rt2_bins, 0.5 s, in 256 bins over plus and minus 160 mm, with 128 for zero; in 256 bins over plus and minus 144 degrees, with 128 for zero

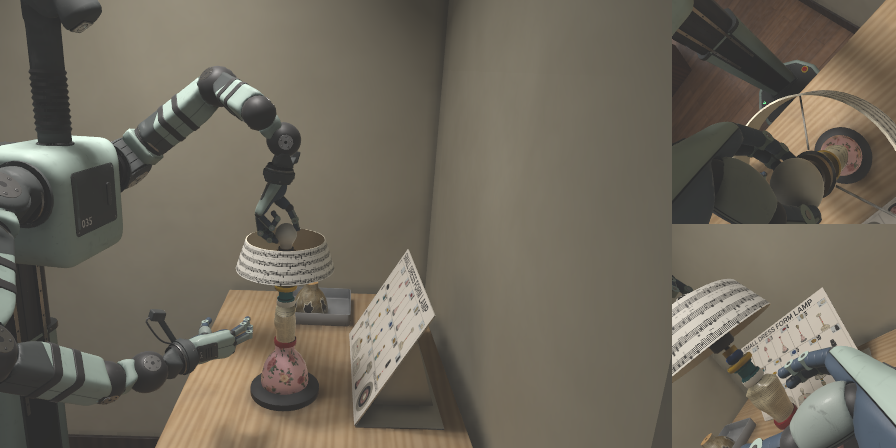R 411 -21 952, -10 99 1, 99 10 1, 66, tips 13 0 105, 20 79 105, 5 78 105, -8 34 55. L 493 115 1110, 48 12 -87, 84 21 49, 38, tips 12 -12 104, 20 -62 105, 5 -62 105, -8 -36 47. Base. Camera 779 -995 1457, -15 95 -27, 99 16 3

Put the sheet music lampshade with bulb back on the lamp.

0 128 128 128 128 128 128 44 128 128 128 128 128 128 128 128 128 128 128 128 129 130 128 128 128 102 181 128 128 128 128 128 128 128 128 128 128 128 128 128 128 128
